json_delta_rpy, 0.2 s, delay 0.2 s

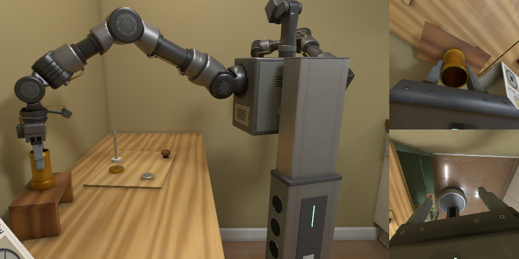R 607 -180 1082, 0 0 -100, 0 -100 0, 110. L -36 848 1002, 0 0 -100, -99 -16 0, 52. Base. Camera -898 639 1283, 93 -27 -23, -28 -96 0

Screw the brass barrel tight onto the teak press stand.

{"left": {"position": {"x": 0.1, "y": -0.2, "z": 0.6}, "rotation": {"roll": 0.4, "pitch": -0.2, "yaw": 5.6}, "grip": 0.60}}
